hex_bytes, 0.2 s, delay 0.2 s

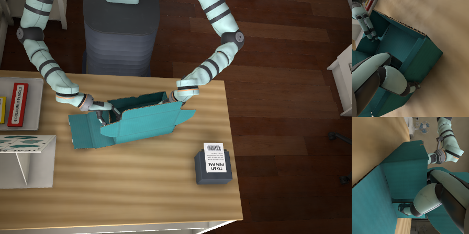R -13 1186 508, 41 73 -54, 91 -28 31, 28, tips 12 19 105, 18 60 106, 4 60 105. L 200 1197 569, 30 95 -7, 94 -28 18, 4, tips 13 -29 104, 16 -46 105, 4 -46 103. Base. Camera 1221, 18 89 42, 98 -19 0

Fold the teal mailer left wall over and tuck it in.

7EB7FA84D800800800A73800800800800800800800800800800800800800800800FFF7F37FF7F5800800800800800800800800800
